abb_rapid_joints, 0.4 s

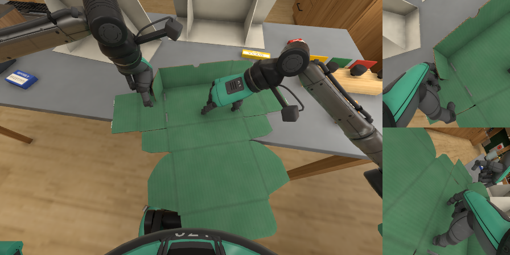R joints 44 44 -34 122 77 -79 -51, 445 -86 16, 22 3 -98, -14 99 0, 56, tips 15 -1 125, 15 96 126, 6 44 74, -10 41 66, -21 39 60. L joints 96 50 -81 120 74 -92 78, 453 115 57, -41 -8 -91, -90 -15 42, 37, tips 15 -11 112, 15 -83 113, 6 -44 74, -10 -40 66, -21 -39 60. Torso joints 138. Base. Head 0 47. Camera 187 0 393, 46 0 -89, 0 -100 0
T_ROB_R: MoveAbsJ [44.3,44.4,-34.0,121.6,76.8,-78.5,-50.5], vmax, fine, tool0;
T_ROB_R: g_MoveTo 56.2;
T_ROB_R: Set_thumb [14.8,-1.5,124.6];
T_ROB_R: Set_index [15.0,95.7,125.5];
T_ROB_R: Set_middle [6.4,43.7,74.2];
T_ROB_R: Set_ring [-9.8,40.6,66.1];
T_ROB_R: Set_little [-21.1,38.7,59.8];
T_ROB_L: MoveAbsJ [96.2,49.8,-81.0,119.7,73.8,-91.6,78.4], vmax, fine, tool0;
T_ROB_L: g_MoveTo 37.1;
T_ROB_L: Set_thumb [15.3,-11.2,112.2];
T_ROB_L: Set_index [14.8,-82.8,113.5];
T_ROB_L: Set_middle [5.7,-43.7,74.3];
T_ROB_L: Set_ring [-10.1,-40.0,66.3];
T_ROB_L: Set_little [-21.1,-39.0,59.7];
Set_torso [138.1];
Set_base [0.0,0.0,0.0];
Set_head [0.1,46.9];

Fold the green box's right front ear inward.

T_ROB_R: MoveAbsJ [43.7,44.1,-35.3,120.1,76.1,-78.4,-52.1], vmax, fine, tool0;
T_ROB_R: g_MoveTo 41.2;
T_ROB_R: Set_thumb [16.8,7.8,125.5];
T_ROB_R: Set_index [20.5,89.2,126.8];
T_ROB_R: Set_middle [6.4,43.7,74.3];
T_ROB_R: Set_ring [-9.9,40.7,65.4];
T_ROB_R: Set_little [-21.2,39.2,59.4];
T_ROB_L: MoveAbsJ [96.3,48.5,-81.4,120.4,72.1,-91.7,80.2], vmax, fine, tool0;
T_ROB_L: g_MoveTo 36.8;
T_ROB_L: Set_thumb [14.8,-10.9,112.1];
T_ROB_L: Set_index [15.6,-81.2,113.5];
T_ROB_L: Set_middle [5.7,-43.7,74.2];
T_ROB_L: Set_ring [-10.1,-40.0,66.4];
T_ROB_L: Set_little [-20.8,-39.0,59.8];
Set_torso [137.0];
Set_base [0.0,0.1,0.0];
Set_head [0.2,46.9];
